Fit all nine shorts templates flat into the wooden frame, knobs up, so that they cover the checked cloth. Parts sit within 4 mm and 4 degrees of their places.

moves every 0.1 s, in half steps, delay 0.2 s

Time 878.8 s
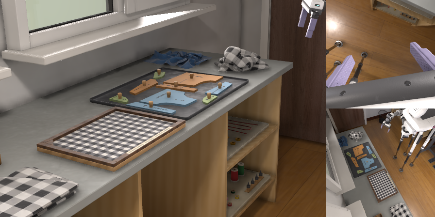C519 R626601749482598513500487599110e721573723

hold
B504502500
B514509500
B527517500
B539525500
B547530500
B550532500
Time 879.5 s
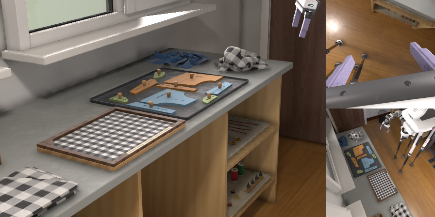C519 R615601749482598513500487599110e710573723

B548530500
B542526500
B532520500
B519512500
hold
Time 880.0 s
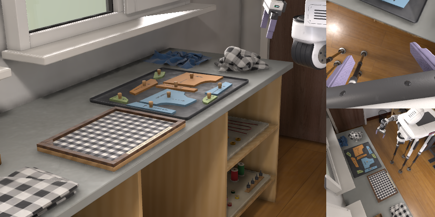C519 R587601750482598513500487599110e682573724

hold
hold
hold
hold
hold
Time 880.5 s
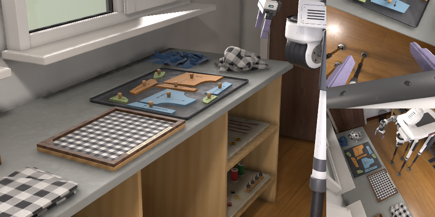C519 R586601750482598513500487599110e680573724

R484506505499508503460
R464514510499516505460
R438524516500528507460
R417532521500540512500
R400538527502548515460e438482560
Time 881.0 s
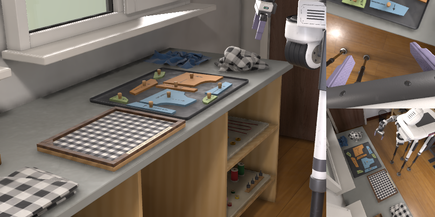C519 R579604752480597514512488599108e676570728

R390542530503552517460e421496575
R384544532504554519460e407508583
R384544532506554518460e398518584
R385544534507554516460e387516576
R385544534509554515471e379506563
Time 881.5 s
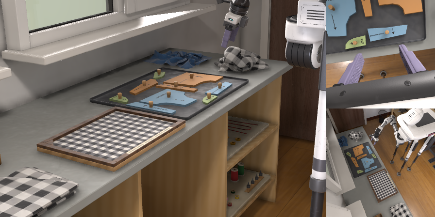C519 R551615759476594526556491583057e655568747

R387542532512556516500e370520559
R387542532514556515500e364520549
R389544533514556512500e354510533
R389544533515554510500
R391542532515554510500
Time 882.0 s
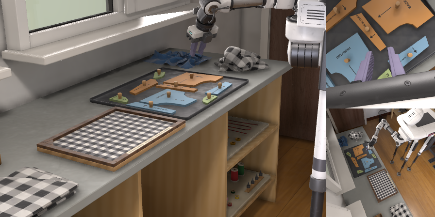C519 R522626768483588545589494545028e620572760

R393544531517554509500
R395544530517556506500
R395544530517554506500e339530463
R400540527518552503500
R410536525517548501500
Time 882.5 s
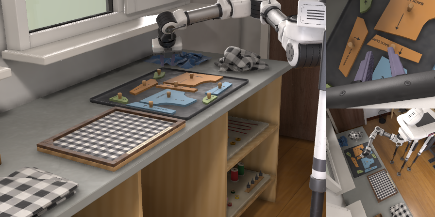C519 R494637776504580560600497497028e579577757

R425532519514540501500
R440526517512532500500
R458518511507522500500
R474512506504514500500
R489506504
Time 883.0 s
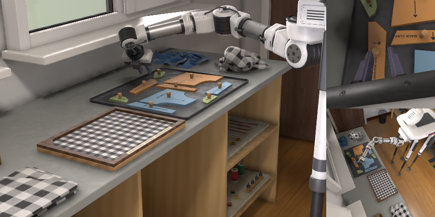C519 R475645781524573564593500464028e550588742

R497502502502502499500
R500500500
hold
hold
hold
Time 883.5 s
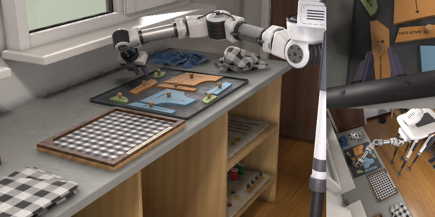C519 R473645781527572564592500462028e547590740

R501500502
R503500501
hold
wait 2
R501526518
R503550533
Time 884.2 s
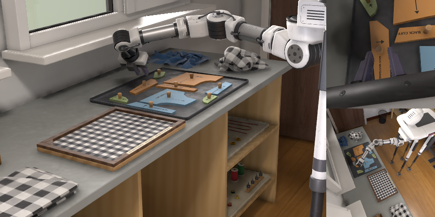C519 R474645782527572564592500462028e548590740

R505558536498500501500
R506546529
R507528519
R503516510
R502506503
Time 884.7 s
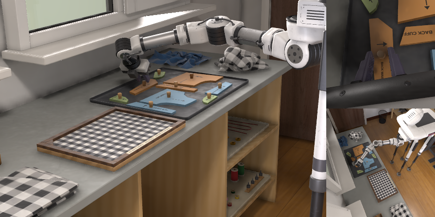C519 R475656789526572564592500462028e548597741

hold
R500500500
hold
R500500500500500500472
R500500500
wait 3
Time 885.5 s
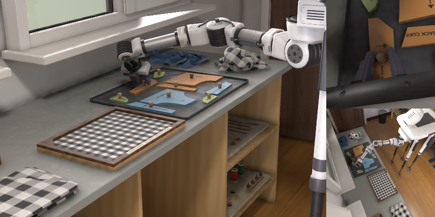C519 R475658790526572564592500462027e548597741

hold
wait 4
R500486500
R499470498
R498454497500498500500
R496446493500494500500
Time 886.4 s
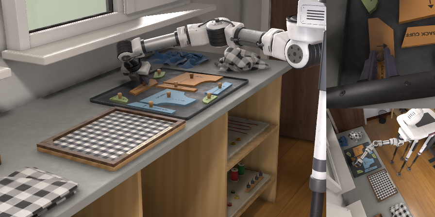C519 R475656790526572564592500462014e548595741

R489450481500484500500
R482458466500476500500
R473472451500464500500
R466482439500456500500
R463490429500450500500
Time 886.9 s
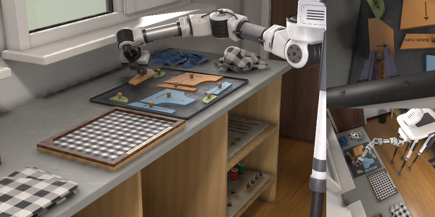C519 R472644784517572567597500475014e552587744

R461496423500446500500
R459498420500444500500
R458500418500442500500
R457500416498442501500
R457498416500444500500
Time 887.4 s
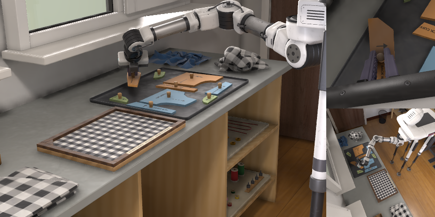C519 R463642764485572568597500522014e558581747

R459498415500444500500
R461500414500444500500
R461500414498442501500
R460500412498442501500
R461500411500444500500
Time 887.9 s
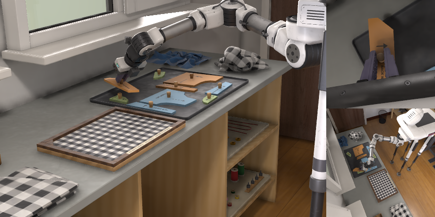C519 R452642742453572551574500568014e560580748

R463500410500444500500e496500498
R465500409500444500500
R466500411500442500500
R467500410500442500500
R467498410500444500500
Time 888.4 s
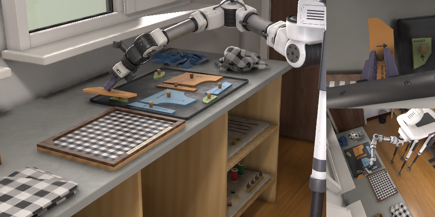C519 R443642718434572521530500595014e559581748

R467500410500444500500
R469502409500442500500
R472500410500442500500
R473500407498442501500
R474500409500442500500
